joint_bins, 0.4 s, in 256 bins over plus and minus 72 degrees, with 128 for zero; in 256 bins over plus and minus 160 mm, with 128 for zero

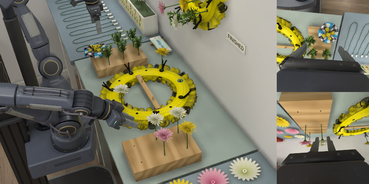R joints 5 -40 -24 133 -7 38 -38, 288 -361 170, 71 5 -70, -6 100 1, 26. L joints 2 -8 5 99 -19 90 2, 324 301 235, 0 0 -100, 0 100 0, 110. Torso joints 455. Base. Camera 59 -1426 1136, 19 77 -61, 94 -31 -10

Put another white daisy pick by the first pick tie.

127 128 125 127 128 129 126 60 128 128 128 128 128 128 128 255 128 128 128 128
